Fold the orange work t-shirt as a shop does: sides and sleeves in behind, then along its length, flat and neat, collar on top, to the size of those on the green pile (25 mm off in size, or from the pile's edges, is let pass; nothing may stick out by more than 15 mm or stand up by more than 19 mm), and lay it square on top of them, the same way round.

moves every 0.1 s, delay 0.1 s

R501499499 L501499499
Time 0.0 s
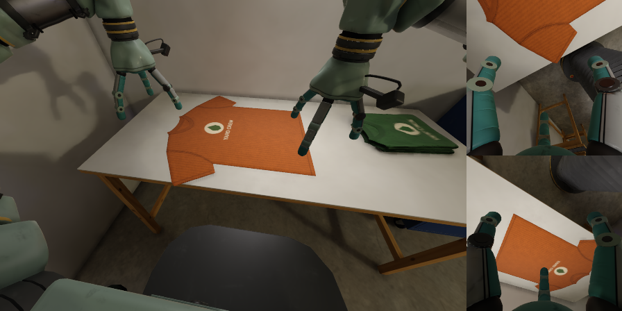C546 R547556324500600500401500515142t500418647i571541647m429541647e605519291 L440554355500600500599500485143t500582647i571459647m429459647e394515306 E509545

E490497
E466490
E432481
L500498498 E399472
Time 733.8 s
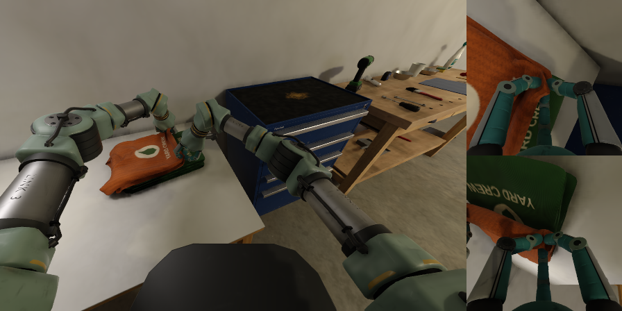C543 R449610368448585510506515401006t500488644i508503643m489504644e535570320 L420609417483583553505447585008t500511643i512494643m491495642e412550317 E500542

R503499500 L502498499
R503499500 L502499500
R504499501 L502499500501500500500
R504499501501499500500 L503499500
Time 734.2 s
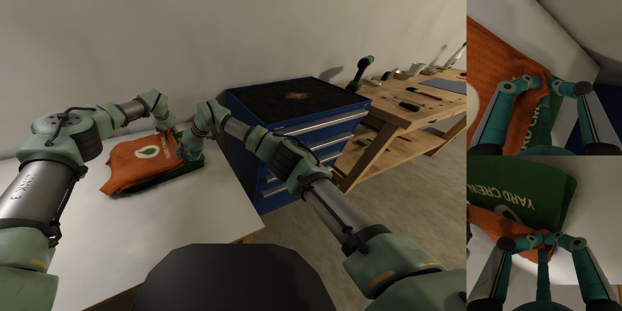C543 R449610369448585510506515401006t500488644i508503643m489504644e535570320 L420609417483583553505447585008t500511643i512494643m491495642e412550317 E500542

R505499502 L503499501502499499500
R506499502501499500500 L504499501
R507499503501499500500 L503500501502499499500
R507499503501499500500 L504499501
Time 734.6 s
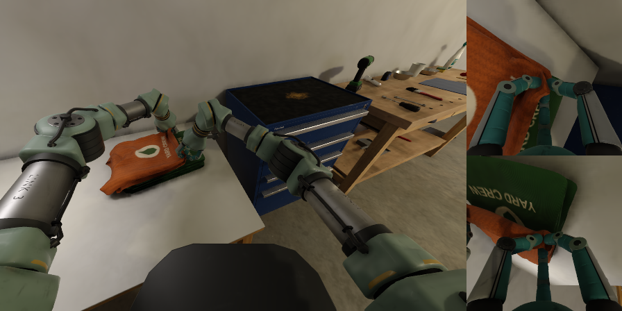C543 R450610370448585510507516402006t500488644i508503643m489504644e536570320 L420610418483582554504446584008t500511643i512495643m491495642e413551318 E500542

R507499504502499500500 L503499502502499500500
R507499504 L504499502502499500500
R507499504502499500500 L504499502502499500500
R507499504 L504499502502499499500
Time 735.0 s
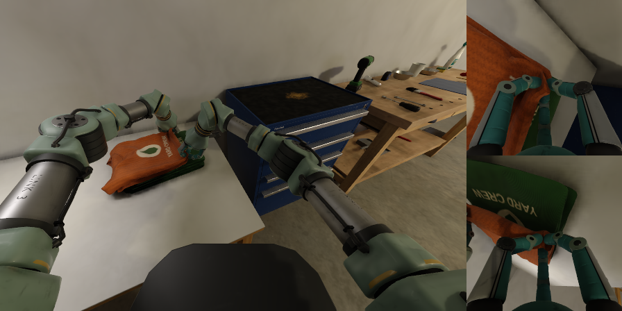C543 R452610372448585511508517402006t500488644i508503643m489504644e537570320 L421610419483582555502444583008t500511643i512495643m491495642e414551318 E500542

R507499504501498500500 L504499502502500499500
R507499504 L504500502502500499500
R507499504501498500500 L504500502502499499500
R507499503502499500500 L504500502502499499500
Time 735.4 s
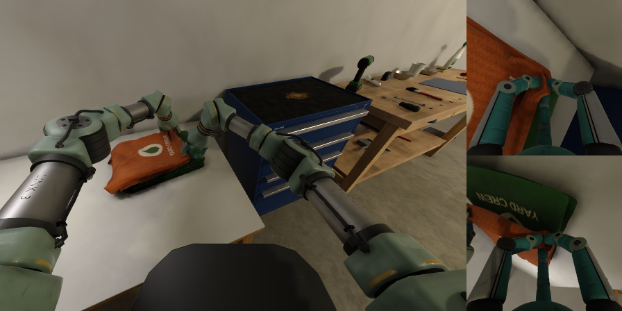C543 R454611374448584511510518402006t500488644i508503643m488504644e537570320 L422610420484581557501443582008t500512643i512495643m491495642e415552318 E500542

R507499503502499500500 L504499502502499500500
R507499503 L504499501502500500500
R506499503501499500500 L503499501502500500500
R506499503501499500500 L503500501502499499500
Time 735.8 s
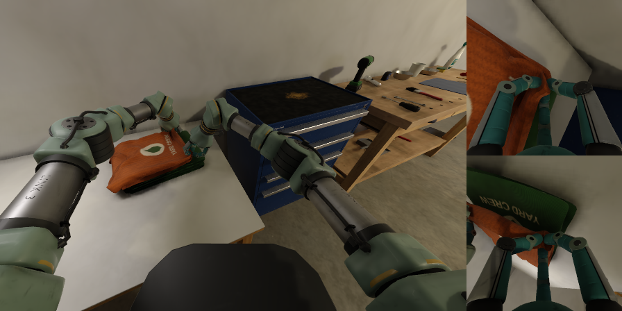C543 R456611375448584511511520403006t500488644i508503643m488504644e538570320 L423611422484580558500441581008t500512643i512495643m491495642e417553319 E500542

R505499502501499500500
R505499502 L503499501502499500500
R505499502501499500500 L503498500502500500500
R505498501 L503499500
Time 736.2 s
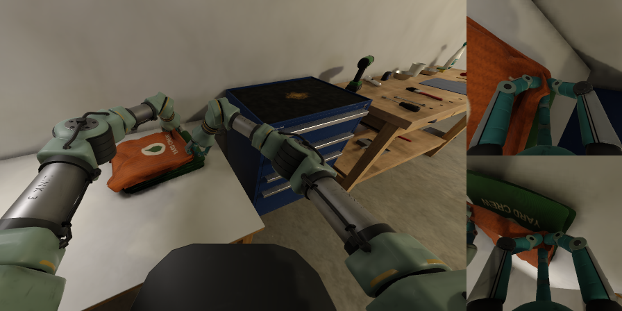C543 R457611377448584511512520403006t500488644i508503643m488504644e538569320 L424611423484579559499440580008t500512643i512495643m491495642e418554319 E500542

Lm521512486
hold
R502498498501500500500
hold
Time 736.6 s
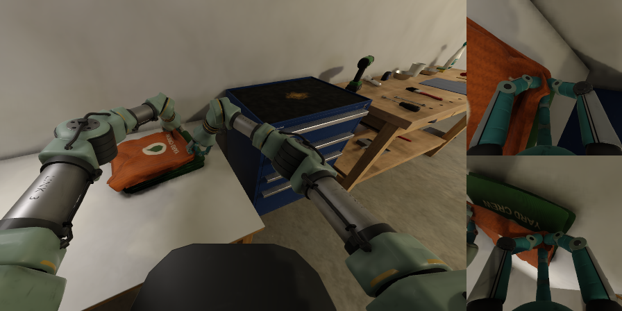C543 R458611378448584511513521403006t500488644i508503643m488504644e538569320 L424611423484578560499439579008t500512643i512495643m491495643e418554319 E500542

Lm521512485
hold
R502499499 L502498498
R504499499 L504498499
R505499500 L505498500
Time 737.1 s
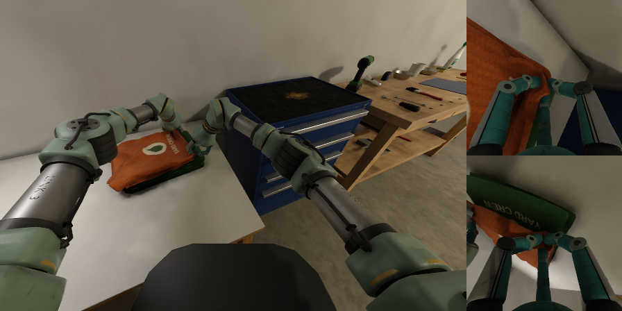C543 R458611378448584512512521403006t500488644i508503643m488504644e538569320 L424611423484578560499439579008t500512644i512495643m491495643e418554319 E500542

R507499500 L507498500501500501500
R507499500 L507499500
R508499500 L507499500
R508500500501500500500 L507500501
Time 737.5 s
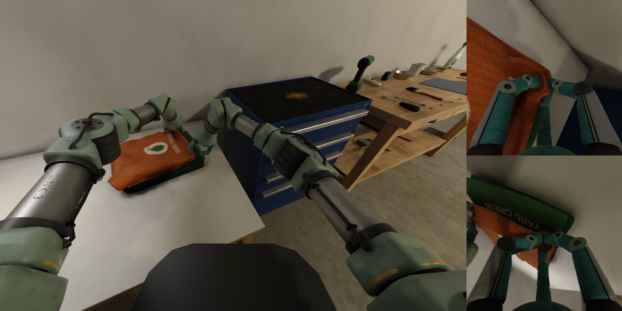C543 R459612378448584512512522403006t500488644i508503643m488504644e539569320 L426611424484578560499439579008t500512644i512495643m491495643e420555320 E500542

R508500500501501500500 L508500501
R508501500 L508501501501501501500
R507501500 L507501500502501501500
R507502501 L507501500
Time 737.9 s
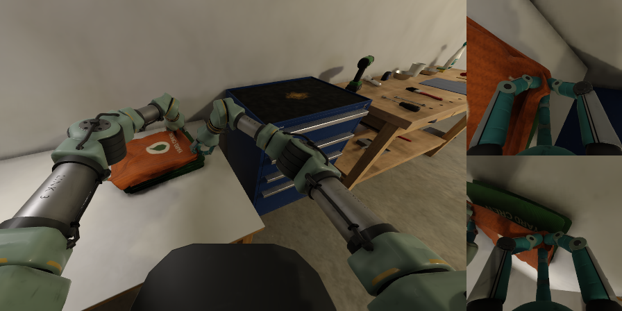C543 R461612379448584513512522403006t500488644i508503643m488504644e541570321 L428612425483578560499439579008t500512644i512495643m491495643e423555321 E500542

R507502501 L507502500
R507502500501501500500 L507502500
R507502500 L507502500501500501500
R507503500 L506502500
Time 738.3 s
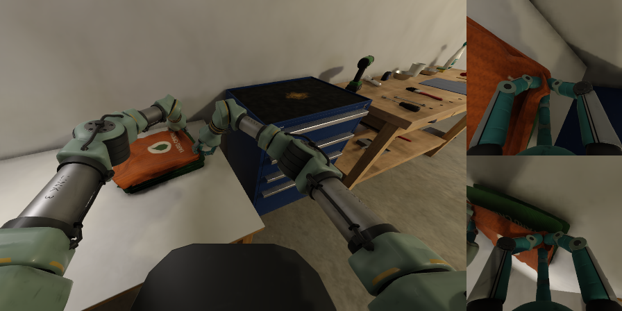C543 R463613380448584513512522403006t500488644i508503643m488504644e542570321 L430613426483577561500438578008t500512644i512495643m491495643e425557321 E500542

R506504500 L506503499
R505504499 L506504499501501501500
R505505499 L505504499
R505504499 L504504498
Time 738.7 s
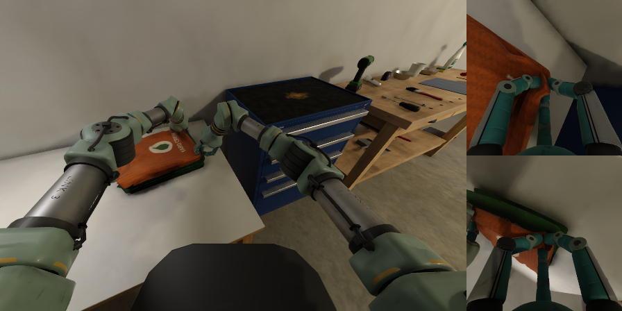C543 R464614380448584514511523403006t500488644i508503643m488503644e543572321 L432614427483577562500437578008t500512644i512495643m491495643e427558321 E500542

R504504499 L504504498
R504503499 L504504498t500483490
L503503498
hold
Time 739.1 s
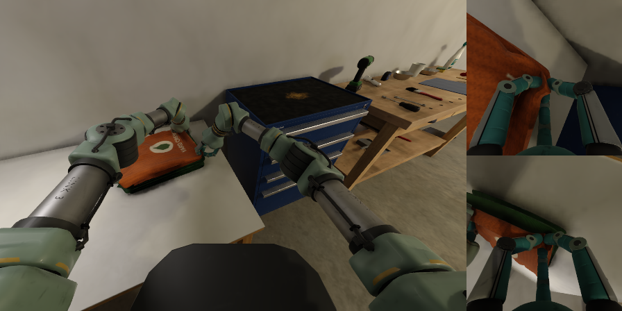C543 R465616381448584514511523403006t500488644i508503643m488503644e544572321 L433616427483576562501437578008t500512644i513496643m491496642e429559322 E500542

R502500498500501499500
hold
hold
R502500499500500500500
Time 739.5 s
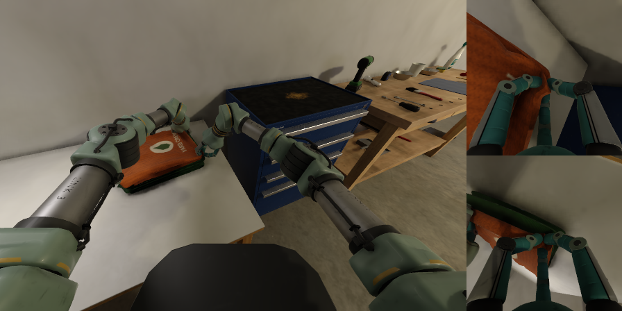C543 R465616381448584514510523403006t500488644i508502643m488503644e544573321 L433616428482576562501437578008t500512644i513496643m491496642e429559322 E500542

hold
hold
hold
hold
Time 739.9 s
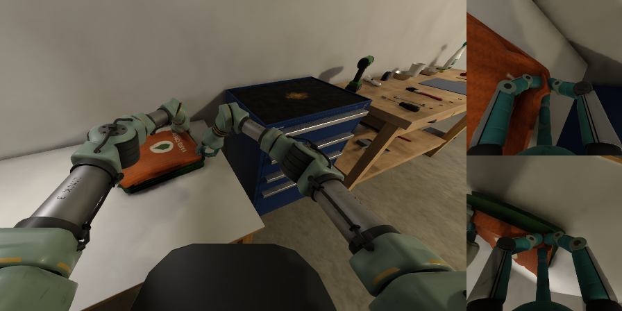C543 R465616381448584514510523403006t500488644i508503643m488503644e544573321 L433616428482576562501437578008t500512644i513496643m491496642e429559322 E500542

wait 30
Rt500516491i481491487m523491485 Lt500485492i479509488m518510488
Rt500513493i483493490m520492488 L502500497t500487493i481508490m516508490
Rt500509496i488495494m515495492 L502499498t500491496i486505494m511505494
R503499499t500500499i499502500m505501498 L503499498t500501500i496499500m500499501
Rt500495502i507506504m497506502 L503498498t500507502i503495503m493495504
R503499500t500492502i510508504m495507502 L504498498t500509502i506493503m491493504
R502499500t500492502i510508503m495507501 Lt500508502i506492503m491493503
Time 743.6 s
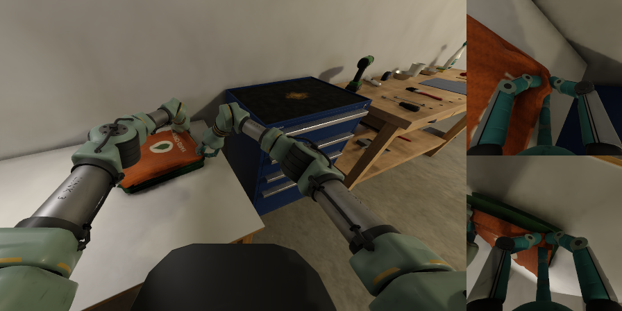C543 R466616381448585514510523403013t500485646i512506645m486506646e544572321 L433616428482576562501437578017t500518646i514494645m486493646e429559322 E500542

R502498500m495506501 L503497498t500506501i507492502m493494501
R502498500i503502500m496505501 L503497497t500502500m496497500
Rt500498500i502501500m495504501 L503497497t500502499i506493501
R503499500m497502500 L503497497t500500499i506494501
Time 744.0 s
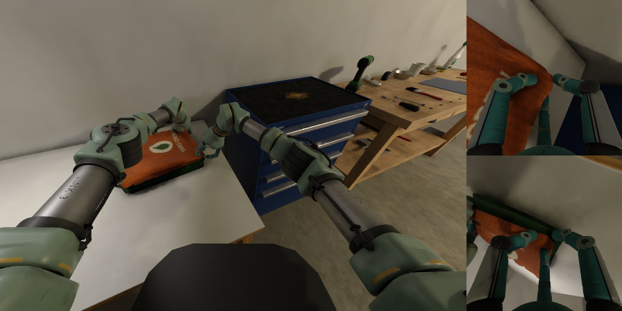C543 R466616381449585514510523403029t500478647i519512647m480512647e544572320 L434615428483576562501437578032t500524647i520489646m478487647e431559322 E500542

Rt500497500i502501500m498500500 Lt500502500i506493501m499500500
R503499500 L503497497i505494501
Rt500497500i503501500m499500500 Lt500503500i506494501m498499500
R503499500 L503497497
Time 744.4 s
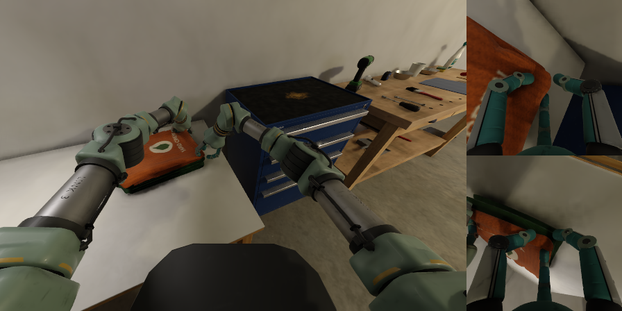C543 R467617382449585514510523403034t500475647i521513647m478513647e544572320 L435615428483576562501437578038t500526647i524486647m477487647e431559322 E500542

Rt500497500i503501500m498501500 Lt500503500i505495501m497498500
R502499500 L503498498i504495500
R502499500t500497500i502502500m497501500 Lt500503500i505495500m497498499
R502499500 L503498497i504496500
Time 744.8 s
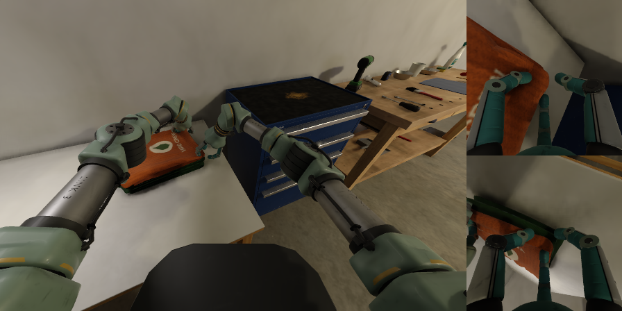C543 R467617382449585514510523403039t500472647i524514647m476514647e544572321 L435614429483576562501437578045t500529647i527483647m475485647e433559322 E500542

R503499500t500497500i503502500m497502500 L502498497t500503500i505496501m497499500
L503498497i504497501m498499500
R503499500t500497500i503501500m498502500 Lt500503500i505496501m497498500
Rm498501500 L502498497m498499500
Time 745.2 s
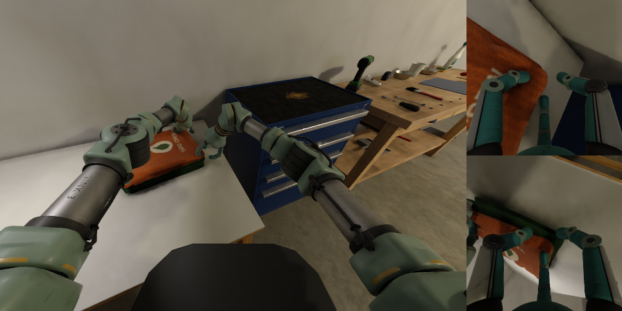C543 R468617383448585514510523403046t500469647i527516647m473515647e544572321 L436614429483576562501437578050t500532647i530482646m472484647e435560323 E500542

R502500500 L502498497i503497500
hold
R501499499 Li501499501
L501498495
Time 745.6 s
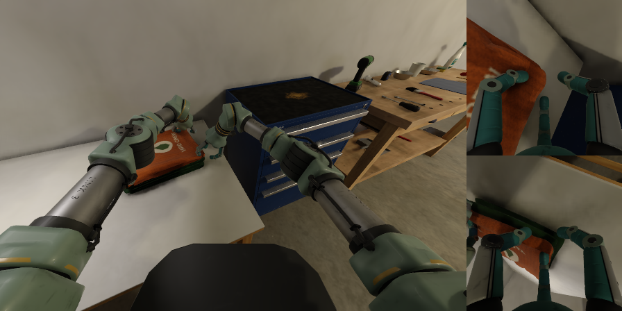C543 R468617384448585514510523403049t500467647i528516647m471516647e544572321 L436614430483576562501437578054t500534647i532481646m471483646e438560323 E500542

Li500500501
hold
Li499500500
R501499498 Li499500500
R501498498 Li498500500
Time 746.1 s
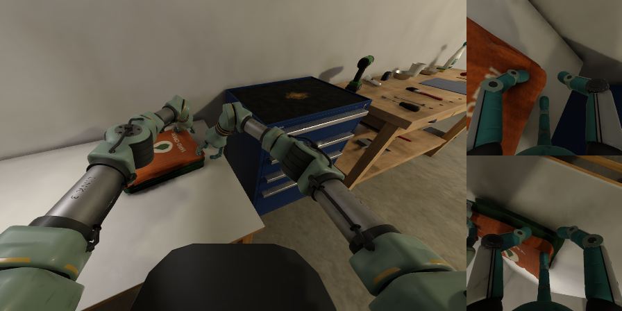C543 R468617384448585514510523403049t500467647i528516647m471516647e544572321 L436614430483576562501437578054t500534647i531482647m471483646e437560323 E500542

R502494497 L501494495i498501500
R503490497 L501490494
R503486497 L502486494
R504485497 L501484493
R503485496 L501484493
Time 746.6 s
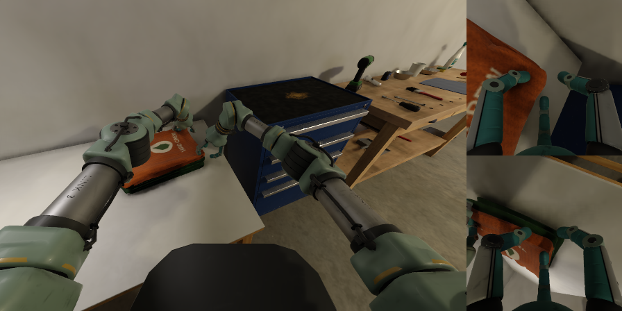C543 R469615383448585514510523403049t500467647i528516647m471516647e545571321 L437612429483576562501437578052t500534647i530483647m471483646e435558323 E500542

R504485496 L502484493
R503485496 L502484493
R503485497 L502484494
R503485497 L502484494
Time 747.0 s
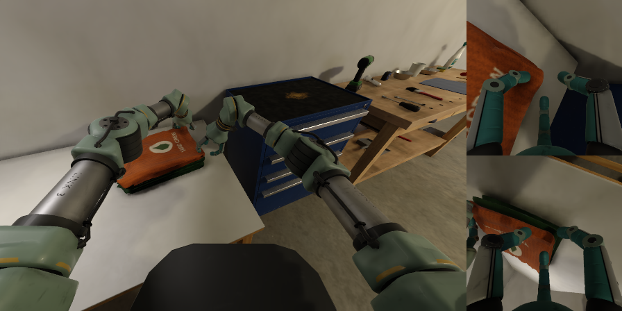C543 R470610383449585514510523403049t500467647i528516647m471516647e547569321 L437608428483576562501437578052t500534647i529483647m471483646e432555322 E500542

R503485497 L501485495
R503489497 L501489495
hold
L501496496
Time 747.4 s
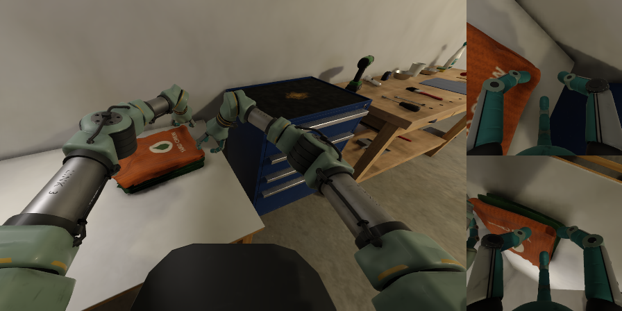C543 R470606382449585514510523403049t500467647i528516647m471516647e548566322 L437603428483576562501437578052t500534647i529483647m471483646e430551322 E500542

hold
hold
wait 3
R502498498 L502497496
R503498498 L503497495
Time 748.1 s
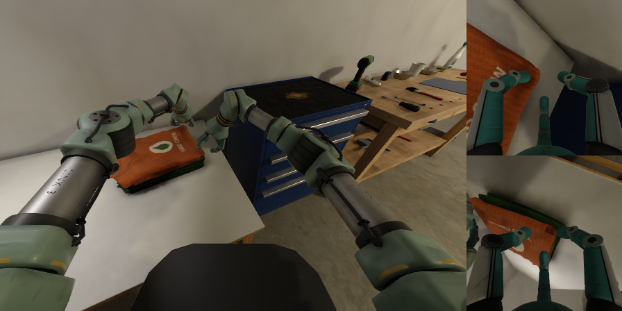C543 R470606382449585514510523403049t500467647i528516647m471516647e548566322 L437603427483576562501437578052t500534647i529483647m471483646e429551322 E500542

hold
L502498496
hold
hold
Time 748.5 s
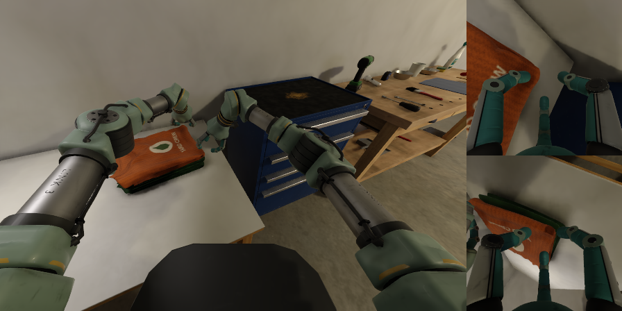C543 R471606382449585514510523403049t500467647i528516647m471516647e548566322 L438603427483576562501437577052t500534647i529483647m471483646e429550322 E500542

R502494495t500498500i502501500m498501500 L499493494500499499500t500502500i502499500m498499500
R503489492501499499500t500497500i503502500 L497486490499498497500t500504500i503498500m497498500
R505485488t500496500i504502500m497502500 L495479486499497496500m497498500
R505483486502498499500i502502499 L493476484498496495500t500503500i503499500m497498500
R506482485502498499500t500496499i503502499m497502499 L492475482498496495500t500503500i503499500m497498500
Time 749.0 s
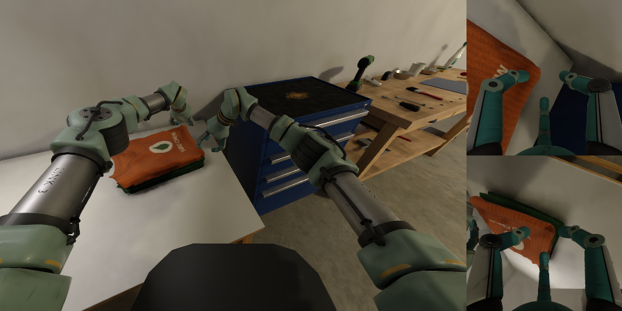C543 R471603380449585514511523403054t500465647i531517647m470517647e550565322 L437600425484577562499437578058t500537647i532481647m468482646e426548321 E500542

R505481484502498499500t500497500 L491475481497496494500t500504500i503498500m497498500
R506482483501498498500t500496500i504502500m496502500 L490476480497496494500i503498500m497498500
R506483481501498498500t500496500i504502500m496502500 L488477479498495494500t500503500i503498500m497498500
R506484480502498498500i504502500m496502500e510497500 L486480477498495494500t500503500m497498500
